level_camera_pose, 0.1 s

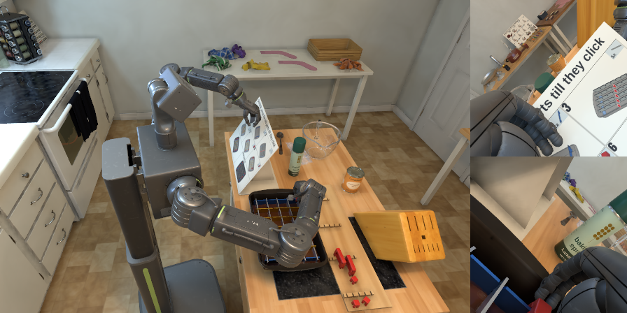R 294 929 849, 5 99 13, -7 -12 99, 13, tips 12 27 104, 20 52 105, 5 53 105, -8 36 47, -18 35 43. L 94 721 1086, 6 100 -1, -99 6 11, 9, tips 13 -29 104, 20 -50 106, 5 -50 105, -8 -33 55, -18 -33 50. Base. Camera 1894, 2 64 77, 100 -3 0
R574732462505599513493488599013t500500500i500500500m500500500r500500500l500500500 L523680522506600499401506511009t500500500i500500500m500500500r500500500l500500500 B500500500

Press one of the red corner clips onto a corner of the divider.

R573733462505599513493488599000t501510497i499494498m499495498r500499500 Lt500501500l500500499
